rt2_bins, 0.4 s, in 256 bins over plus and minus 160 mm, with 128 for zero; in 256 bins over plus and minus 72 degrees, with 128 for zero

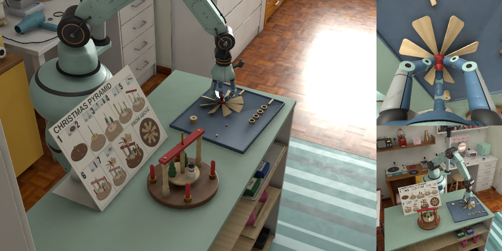R 467 226 47, 0 1 -100, 55 -84 -1, 20, tips 0 -17 146, 15 9 147, -16 9 147. Base. Camera 1097 -1313 1114, -36 72 -59, 89 45 0

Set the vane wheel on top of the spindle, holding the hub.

0 128 128 128 128 128 128 255 128 137 123 116 121 120 139 122 121 128 128 128
